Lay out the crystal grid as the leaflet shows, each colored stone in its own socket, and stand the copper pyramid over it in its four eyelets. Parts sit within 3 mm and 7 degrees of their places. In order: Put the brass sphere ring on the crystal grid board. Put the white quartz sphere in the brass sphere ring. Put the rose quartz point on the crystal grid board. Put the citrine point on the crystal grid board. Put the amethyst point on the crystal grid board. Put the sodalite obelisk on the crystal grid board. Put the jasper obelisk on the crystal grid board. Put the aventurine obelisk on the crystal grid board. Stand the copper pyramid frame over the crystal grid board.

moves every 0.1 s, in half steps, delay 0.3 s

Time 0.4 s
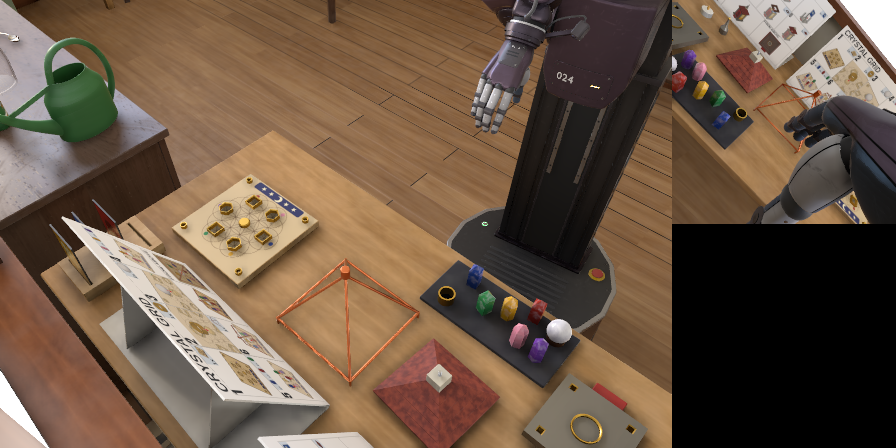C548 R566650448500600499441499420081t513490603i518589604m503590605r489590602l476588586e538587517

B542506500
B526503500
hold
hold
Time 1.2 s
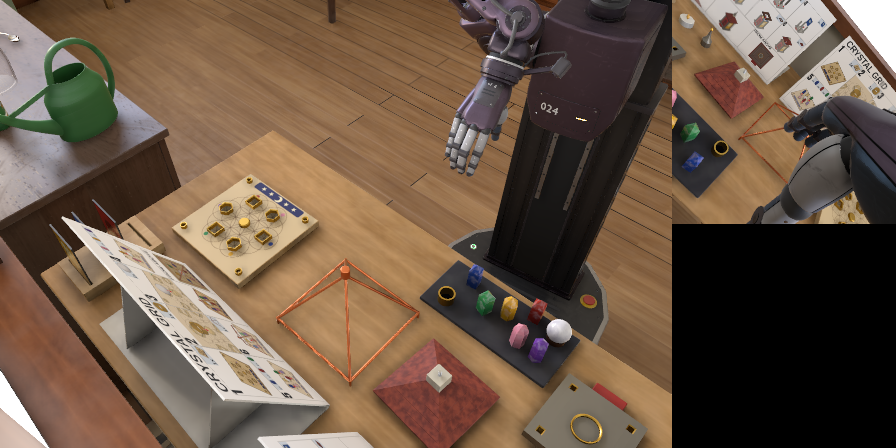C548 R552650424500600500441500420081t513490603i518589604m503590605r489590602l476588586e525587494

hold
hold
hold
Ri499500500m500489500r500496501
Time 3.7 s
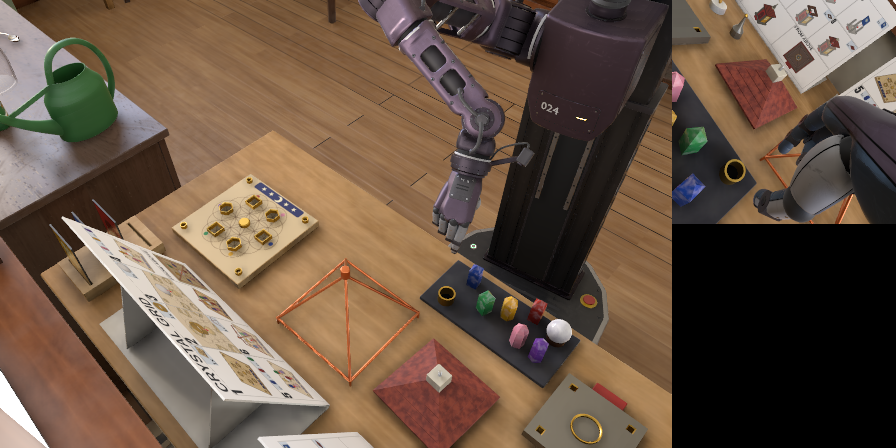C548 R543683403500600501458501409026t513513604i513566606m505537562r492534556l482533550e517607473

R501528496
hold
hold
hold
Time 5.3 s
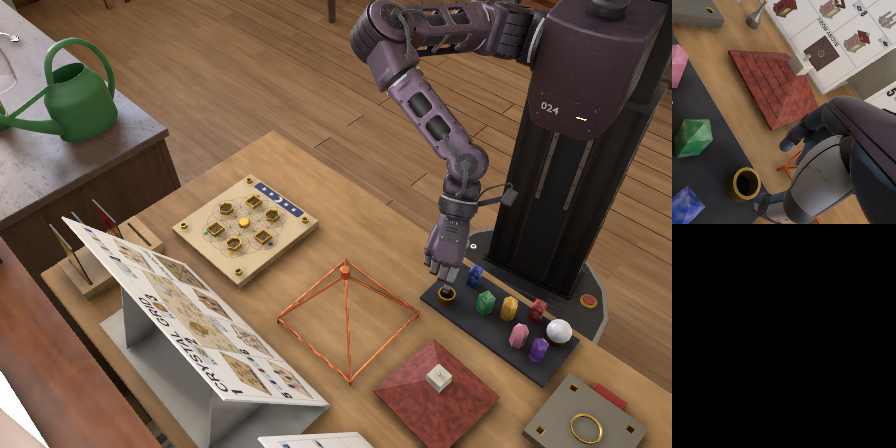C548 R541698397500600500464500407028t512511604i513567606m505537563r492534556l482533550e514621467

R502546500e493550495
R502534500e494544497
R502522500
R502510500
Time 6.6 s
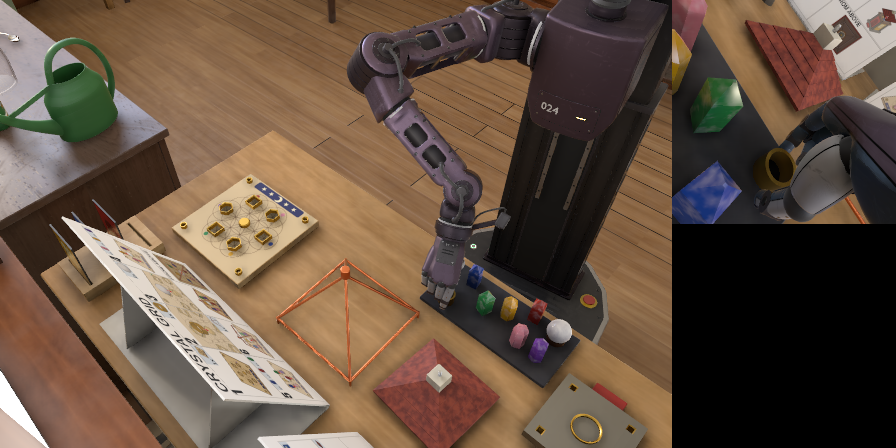C548 R541712397500600500464500407023t512515604i512563605m505537563r492534556l482533550e512634465

Rt500504500i500495500
Rt500499500i500499500
Rt501505499i501495499m500500499r500500499
Rt501511497i502489497m500500497r500500497l500500498
Rt501515496i502486496l501500498
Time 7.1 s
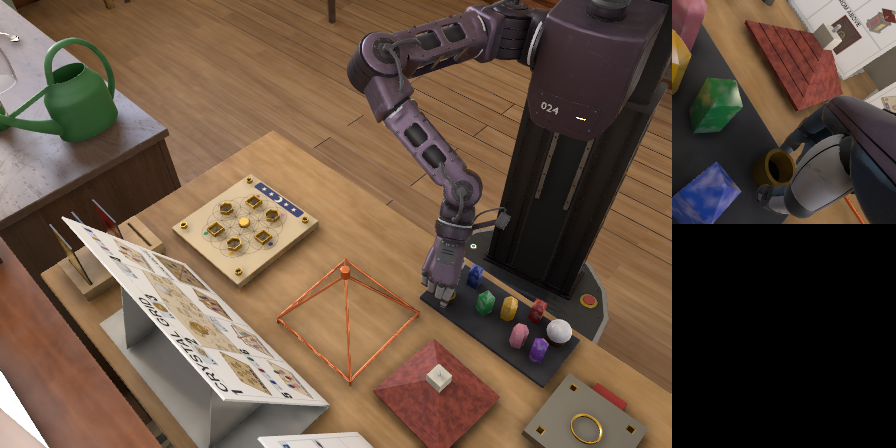C548 R541712397500600500464500407017t512518604i512560606m505537563r492534556l482533550e512634465

Rt501514497m500500497
R504488501t501514497i501486496m500500497r500500498l501501498
R504470501r500500498
R491448507500502502500m500500497r500500498l500500498
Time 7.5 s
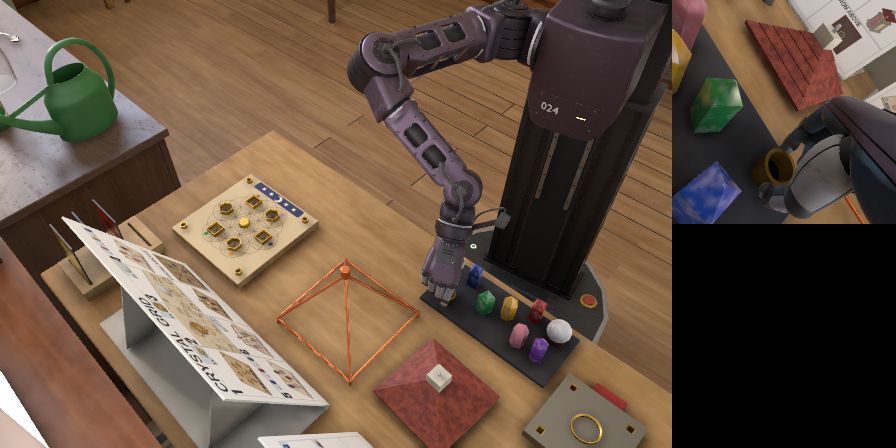C548 R541712397500600500464500407015t513520604i513558605m505537560r492534554l482533548e512634465

R469430517r500500498l500500498
R439434529502506500500e480450562
R414458541500514500500m500500498r500500498l500500498e469478580
R399484551500520500500e464510589
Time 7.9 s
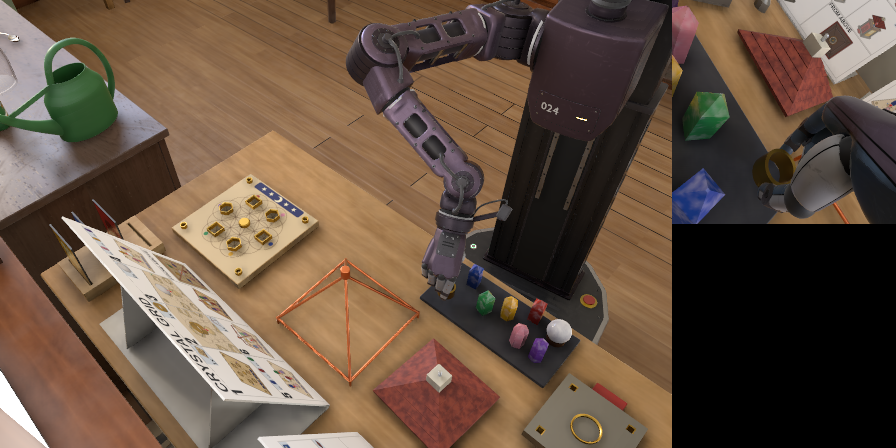C548 R539706398500600500463500407015t513520604i512558605m505537557r492534551l482533546e511631466

R394496554500524500500m500500498r500501498l500501498e468518586
R392500554502526500500e472524585
R392500554502526502500e480526578
R392502554502526500500m500501499r499501499
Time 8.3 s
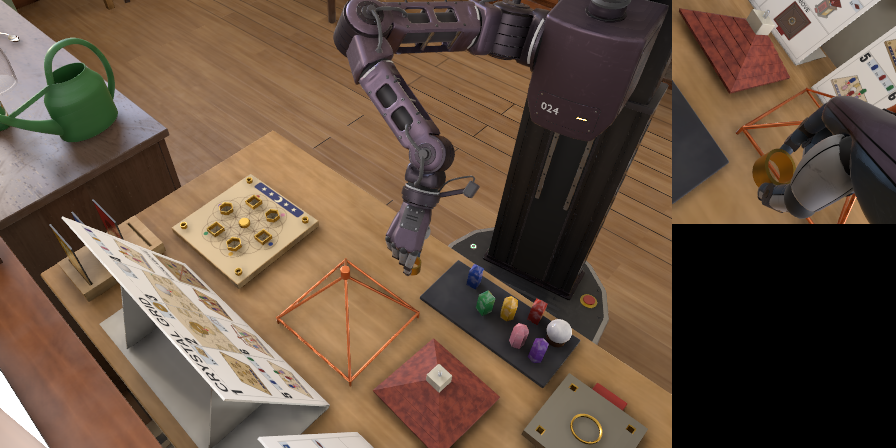C548 R525699405500600500456500410015t513520604i512558605m505537555r492534549l482533544e506626481

R392502554500526500500
R392502554500526502500
R392502554500526502500
R392502554500526502500
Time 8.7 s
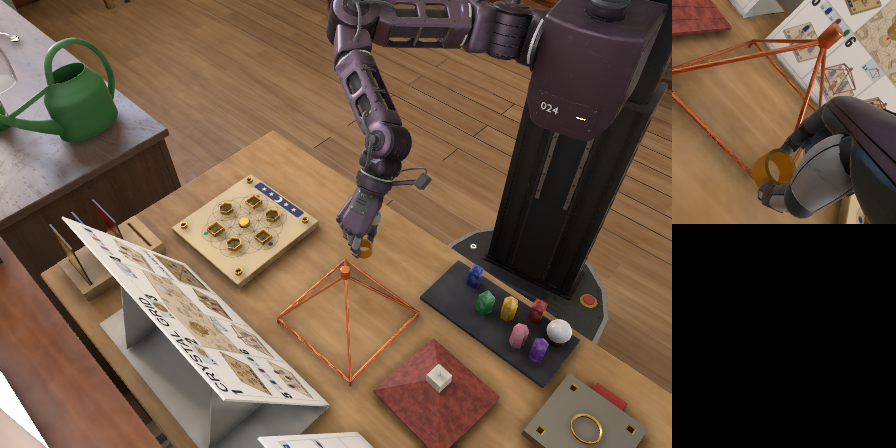C548 R501699417500600501440501420015t513520604i512558605m505537553r492535548l482535543e502631496

R392500554500526500500
R392500554502526500500
R392500554502528502500
R392502554500526502500
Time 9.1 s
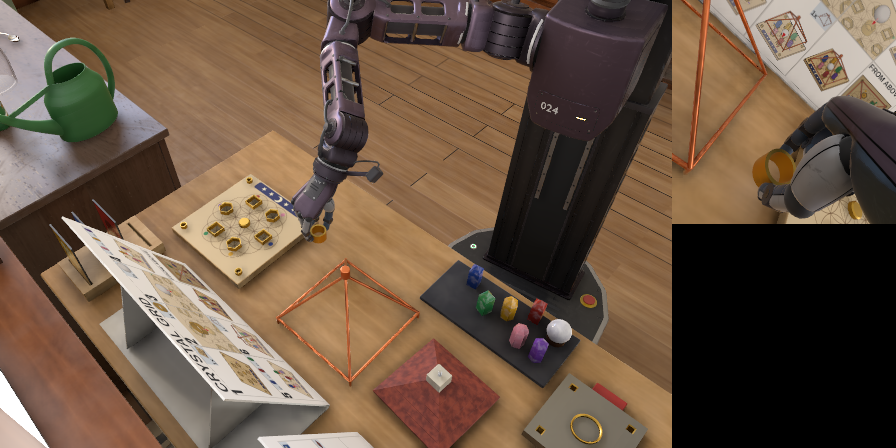C548 R479700427500600500427500432016t513520604i512558605m505538553r491535548l482535543e501634507

R393502552500524502500
R399504549500518502500
R414510541500512502500
R441516529
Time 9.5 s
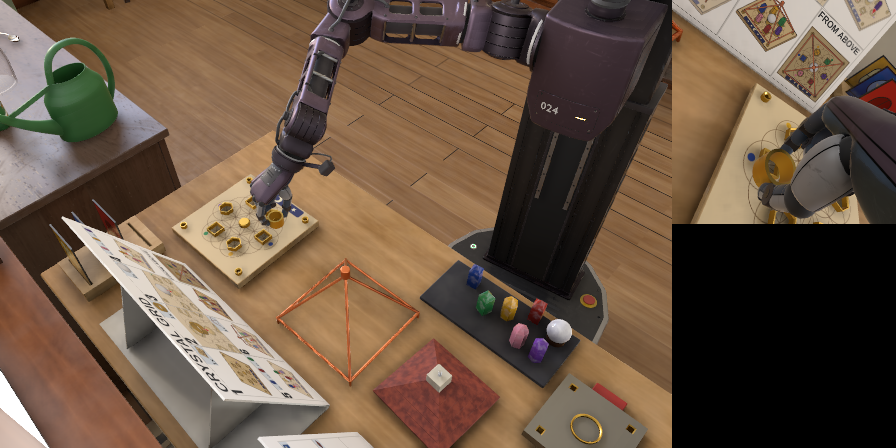C548 R458700438500600500416501446016t513520604i512558605m505538553r491535548l482535543e501636511

R471522514
R493520503
R502512500
hold
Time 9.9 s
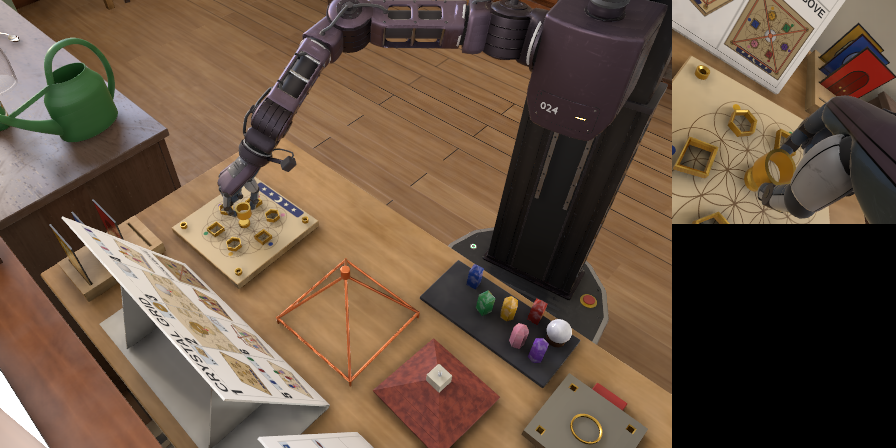C548 R442703446500600500412500452016t513520604i512558605m505538553r491535548l482535543e501639510

hold
hold
R504500501
R504504501498500498500
R502510500496500497500
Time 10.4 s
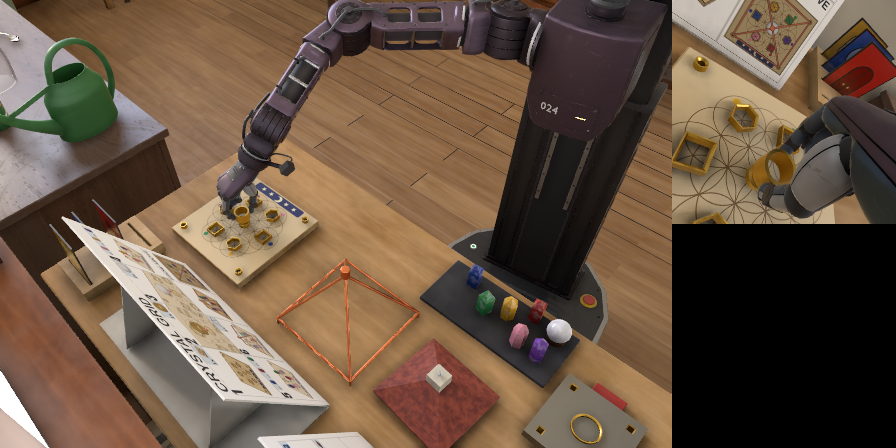C548 R442705446500600500412500452016t513520604i512558605m505538553r491535548l482535543e501641509

R502510500
R502512498
R504510499e499500492
R502510500
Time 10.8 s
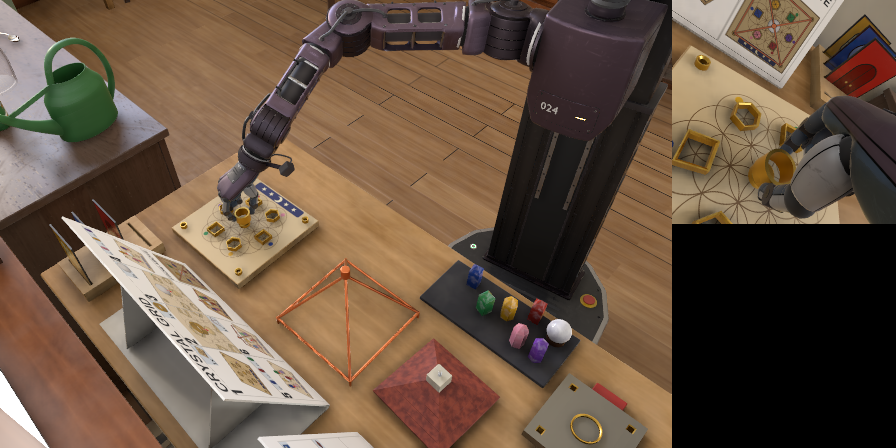C548 R442707446501600499412500452016t513520604i512558605m505538553r491535548l482535543e501641509

R502508500
R504510501
hold
hold
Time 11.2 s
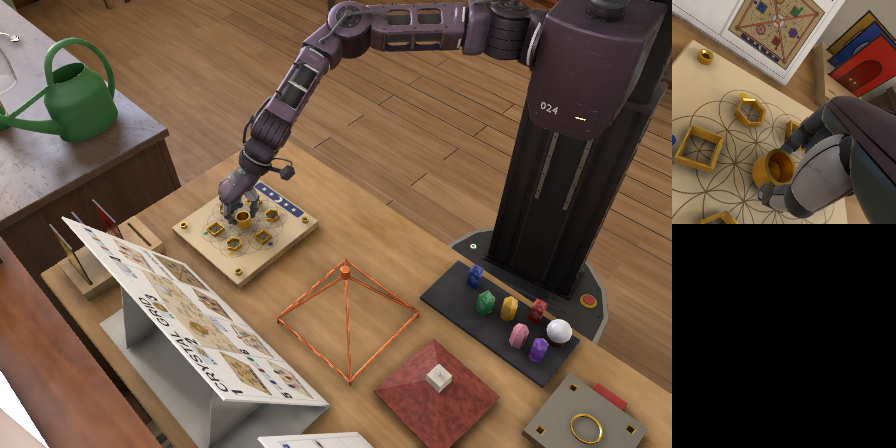C548 R442709446501600499412500452016t513520604i512558605m505538553r491535548l482535543e501642508

Rr500501499l500501500
R502500500t500506499i501494499
R502498500t500499500i500501500r500499500l500499500
Rt500498500i500502500r500499500l500499500
Rt500496500i500504500
Rt500493500i500507500m500499503r500500501l500500501
Rm500499506r500499505l501499503
Rm500499506l501499505
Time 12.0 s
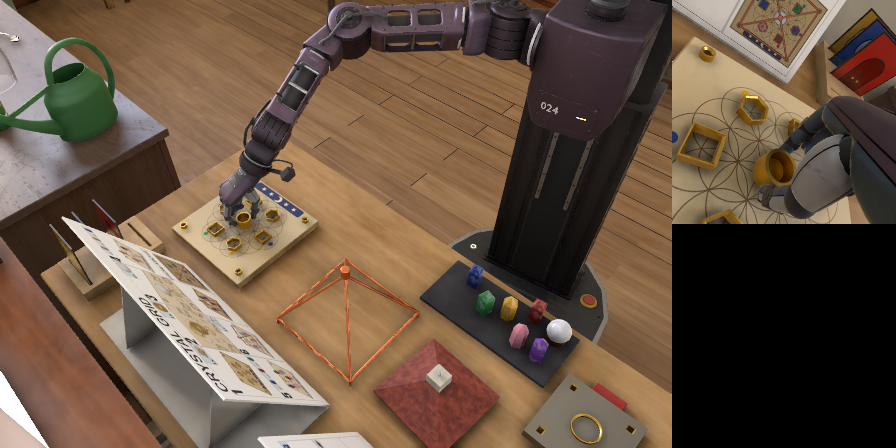C548 R442710446501600499412500452018t512518604i512560605m505538553r491535547l482534543e501642508

Rm500500505
R502488500t500495500i500505500m500500504r500500502
R502470500r500500502l500500501
R509444495l500500501
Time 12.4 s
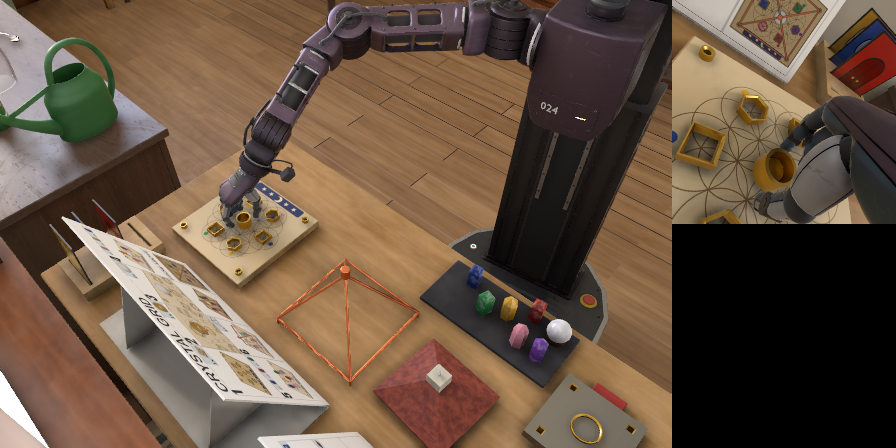C548 R442710446501600499412500452027t512512604i512566605m505537558r491534551l482533546e501642508

R520418489500498500500m500500501r500500502l500500501
R538408476500494500500r500500502l500500501
R563418461500490500500l500500501e503464509
R583444446500486500500e504470503
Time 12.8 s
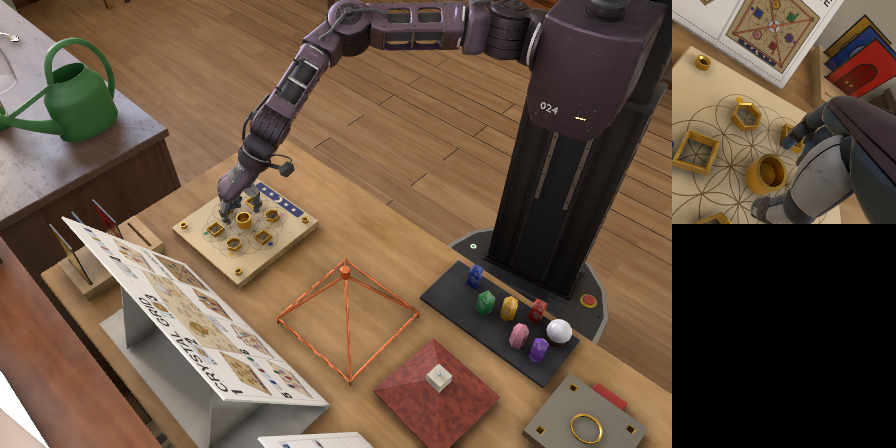C548 R442705445501600499412500452033t512508604i512571605m505536562r491534554l482533548e501640509

R595470440502482500500e502478490
R601488435502478498500l501500501e501486482
R602494433500476498500e500488474
R604496433500476500500e501488470
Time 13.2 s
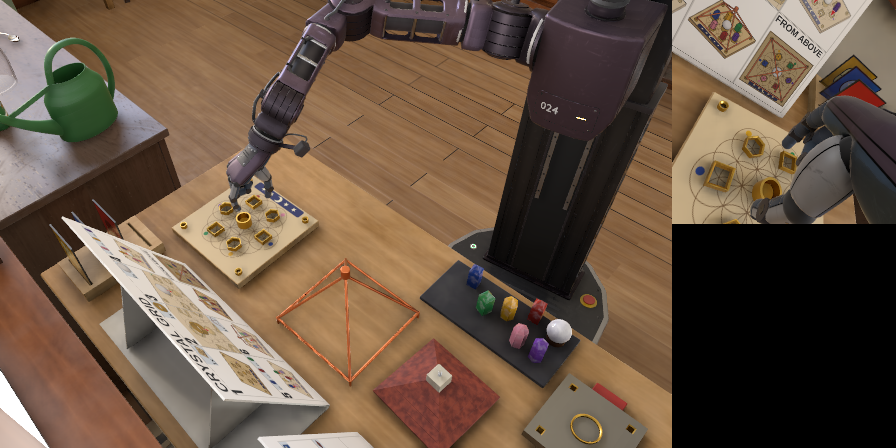C548 R453690439501600498415500447034t512507604i512571605m505536562r491534555l482533549e501634512

R601494435500478500500e502486464
R603496435500478500500
R603496435500478500500
R605498438500476500500
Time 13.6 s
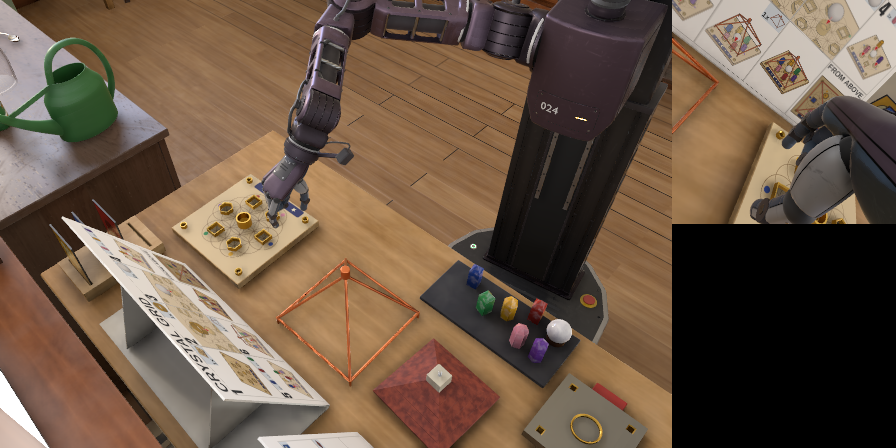C548 R472688426501600499424500435034t512507604i512571605m505536562r491534556l482533550e501631507

R604498442500476500500e509486445
R606498444500476498500
R608500444500478498500
R610502447500478500500
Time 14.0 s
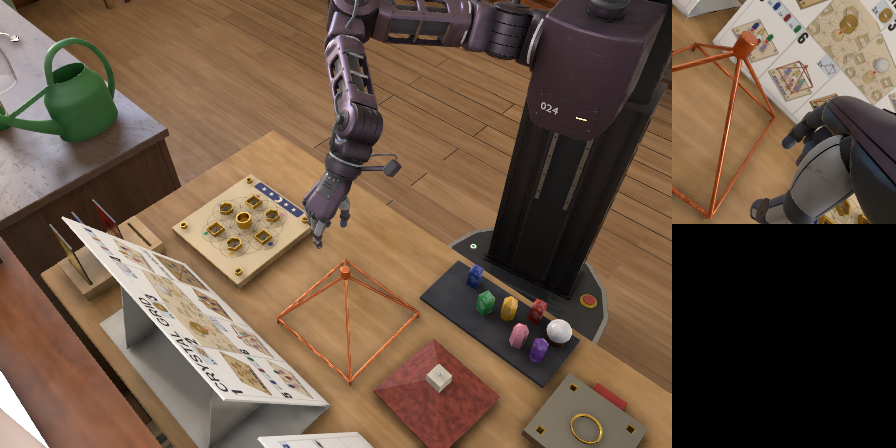C548 R489688415500600500433500426034t512507604i512571605m505536562r491534556l482533550e502629497

R609502449500478500500e518494436
R611504453500476500500e523492435
R612506455500476500500e527494431
R612506457498478500500e531498432
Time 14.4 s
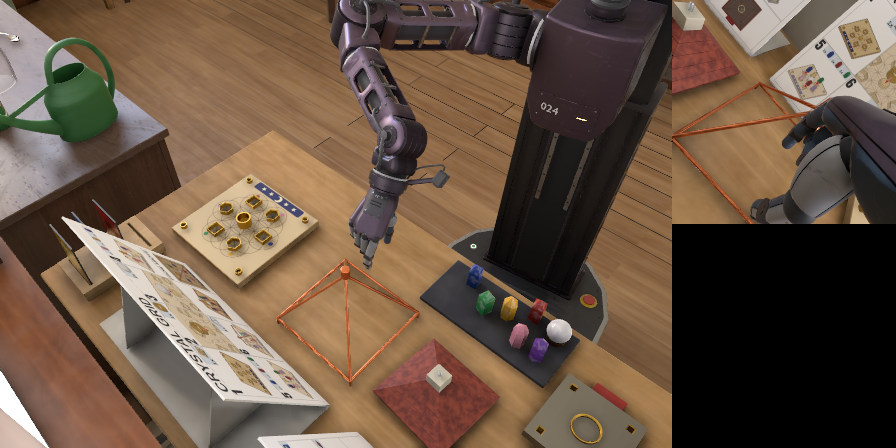C548 R512688402501600500447501415034t512507604i512571605m505536562r491534556l482533550e505627485

R614506459498478500500e535500431
R615508462500478500500e542502428
R615508462500476500500e544506430
R615508462500476500500e549506431
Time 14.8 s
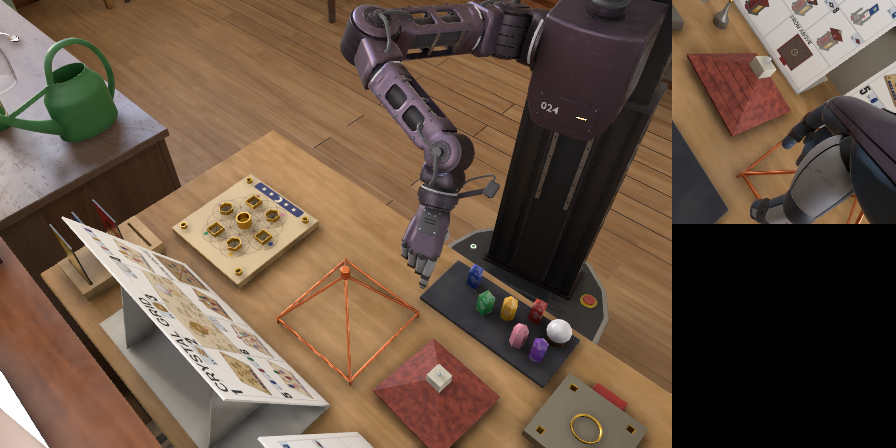C548 R533689393500600500461500408034t512507604i512571605m505536562r491534556l482533550e510626471

R613508461500478500500e555504432
R613508463500480500500
R613510463498484500500
R607514466498488500500
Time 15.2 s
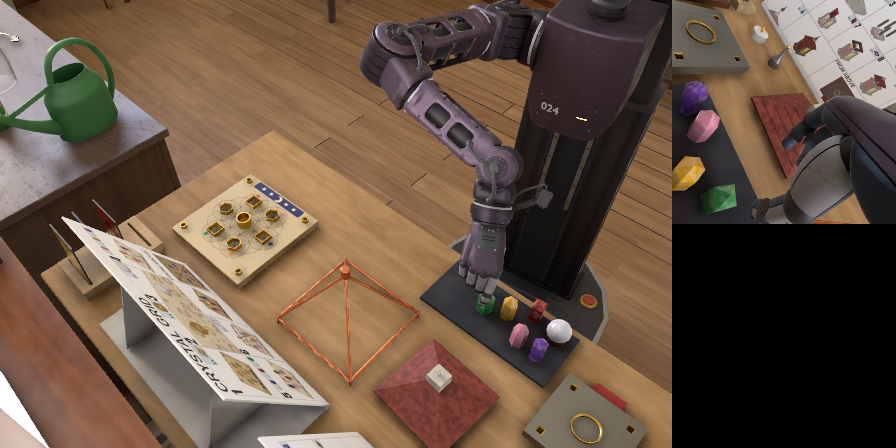C548 R555691385500600500476500403034t512507604i512571605m505536562r491534556l482533550e519626457

R592516470
R564520480500496500500e548514463
R534524491
R511522498
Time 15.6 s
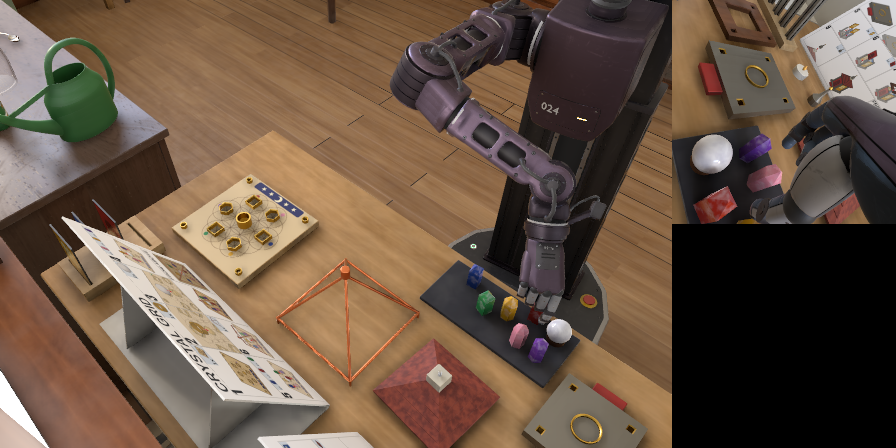C548 R577693378500600500487500401034t512507604i512571605m505536562r491534556l482533550e531629444

hold
hold
R502500502
hold
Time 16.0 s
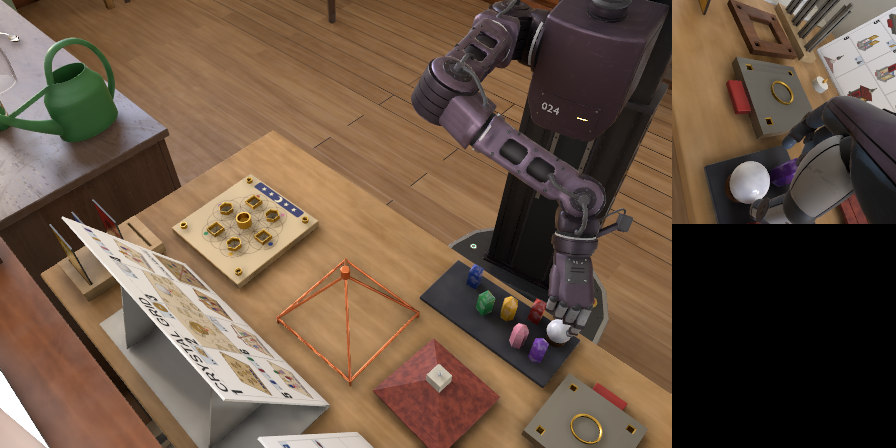C548 R585697375500600501489501401034t512507604i512571605m505536562r491534556l482533550e537632439

R502502502
R500512500
R500526500
R500542500
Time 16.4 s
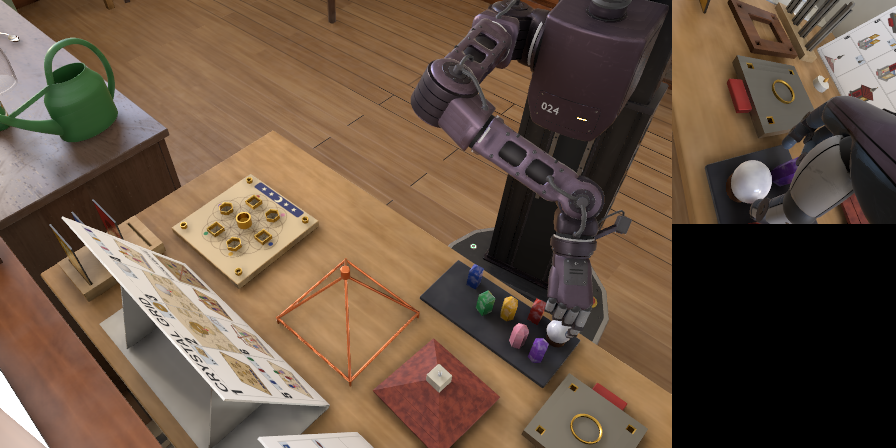C548 R585698375500600500489500401034t512507604i512571605m505536562r491534556l482533550e537632439

R502550502
R502544502
R502530502498500500500
R502516500
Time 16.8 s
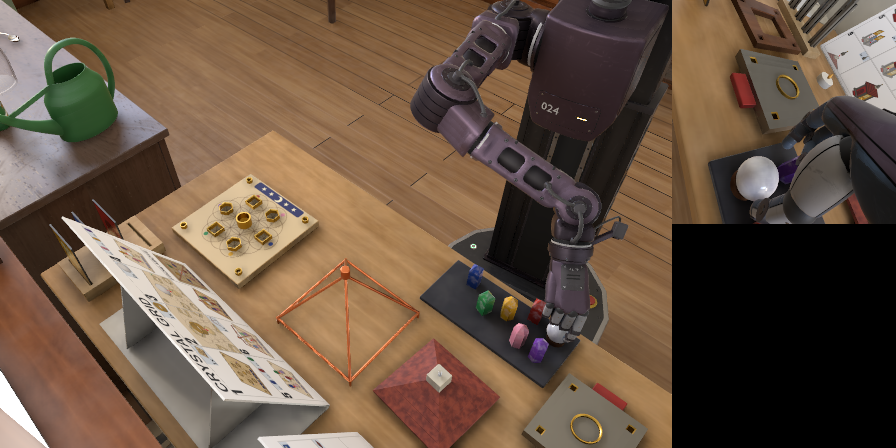C548 R585702375500600500489500401034t512507604i512571605m505536562r491534556l482533550e537636439

hold
hold
hold
Rt501506500i501494500
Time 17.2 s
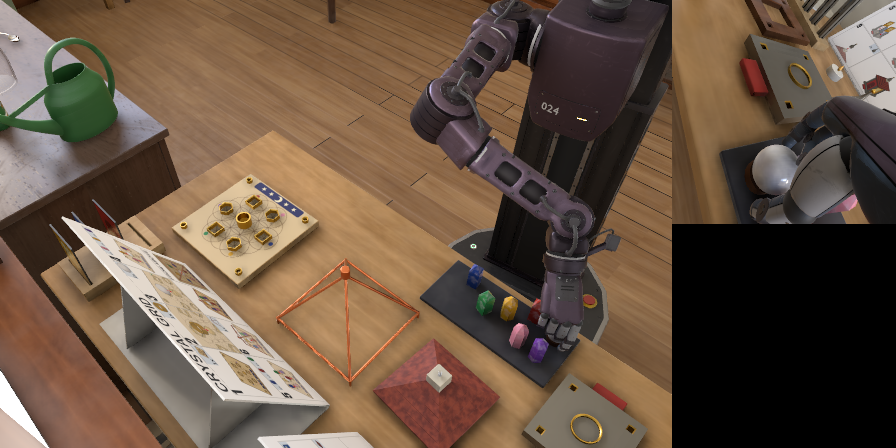C548 R585709375500600500489500401034t512507604i512571605m505536562r491534556l482533550e537641438

hold
Ri500494500
Rt500504500i500495500
Rt500504500i500495500
Ri500499500
